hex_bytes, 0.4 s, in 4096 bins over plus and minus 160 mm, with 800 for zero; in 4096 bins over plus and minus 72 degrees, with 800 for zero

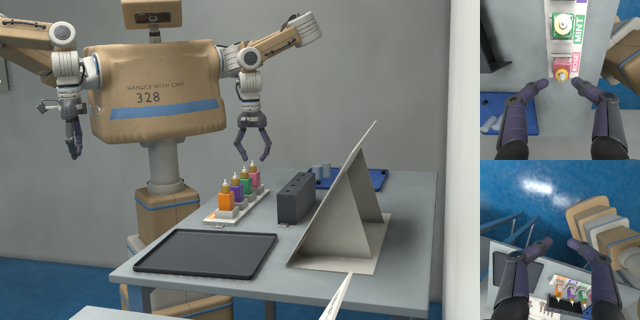R -458 286 1503, 0 100 0, -4 0 100, 23, tips 0 -20 146, 0 20 146. L 25 376 1754, 0 100 0, -96 0 29, 37, tips 0 27 146, 0 -27 147. Base. Camera 1357, -1 21 98, 100 5 0

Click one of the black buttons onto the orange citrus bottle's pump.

7FA8037FE800800800D178008008008008008006794947497FF80544BB49800800800800800800800800800
